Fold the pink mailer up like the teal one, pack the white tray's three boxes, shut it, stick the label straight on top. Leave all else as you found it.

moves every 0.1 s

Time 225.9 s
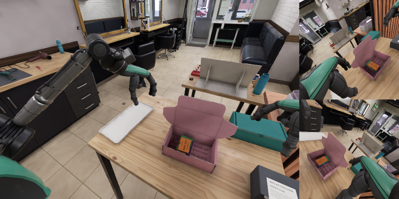C535 R581572312483599501504500600096t516487623i523606624m507606625r490540566l478539560e615573222 L494567348513598488430500429063t515492625i524415625m506414625r490460566l478461559e407565302 E522533

Re499487495
hold
L500501500
R500498501
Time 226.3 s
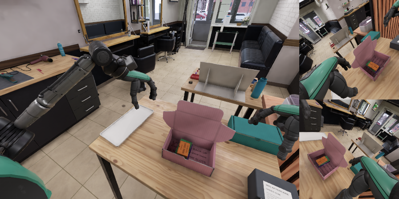C535 R581575313483599500504500600096t516487623i523606624m507606625r490540566l478539560e616573222 L494570350513598488430500429063t515492625i524415625m506414625r490460566l478461559e407566302 E522533

hold
hold
hold
E486510
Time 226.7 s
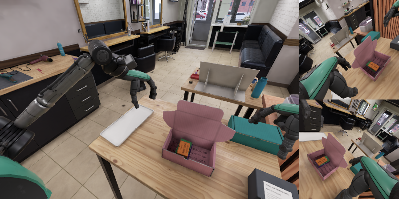C535 R581575313483599501504500600096t516487623i523606624m507606625r490540566l478539560e616573222 L494570350513598488430500429063t515492625i524415625m506414625r490460566l478461559e407566302 E522533

E460528
E432548
E420557
E431550
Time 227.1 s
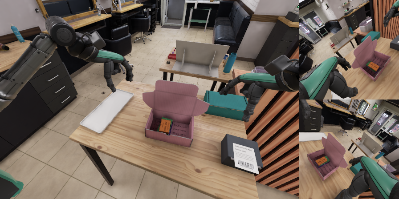C544 R561572329483599497482500598096t516487623i523606624m507606625r490540566l478539560e614570248 L468567347515598491447500415063t515492625i524415625m506414625r490460566l478461559e394563282 E510542

hold
hold
hold
hold
